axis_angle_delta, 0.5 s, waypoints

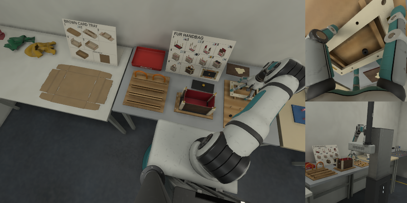R 632 -351 26, 0 0 -100, 100 3 0, 130, tips 0 -77 147, 105 -34 136, 42 58 147, -41 58 147, -103 -33 138. Base. Camera 0 198 938, 38 9 -92, 24 -97 0

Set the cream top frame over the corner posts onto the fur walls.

position: 0.0 0.0 1.8; rotation: 0.14 -0.05 -0.99 1.0; gripper: 11.5; thumb: 0.0 1.6 0.1; index: -0.7 0.2 0.5; middle: -0.7 -1.1 0.0; ring: 0.7 -1.1 0.0; little: 0.2 0.1 0.1
